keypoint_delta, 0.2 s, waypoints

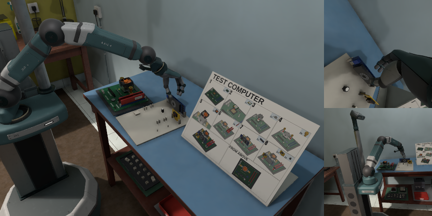R 59 638 979, 16 95 -26, 84 0 53, 30, tips 15 25 124, 21 69 125, 4 69 125. Base. Camera 735, 0 59 81, 100 0 0

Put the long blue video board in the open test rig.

R501518498497500498504500503t500500500i500500500m500500500 B500500500
